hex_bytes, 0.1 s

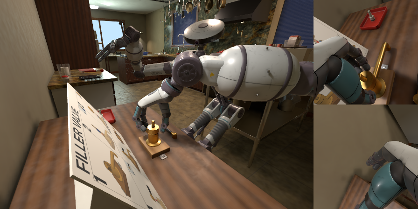R -326 42 941, -24 36 -90, -80 44 40, 119, tips 21 -14 152, 30 130 154, 6 130 155. L -15 284 458, 2 100 0, 95 -2 -32, 51, tips 22 -22 154, 34 -93 155, 9 -94 155. Camera 375, 0 39 92, 100 1 0

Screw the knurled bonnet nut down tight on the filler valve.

8007FF8018008008000008008008008008008008008008007FF8018007F87FF63E928800800800800800800800800800
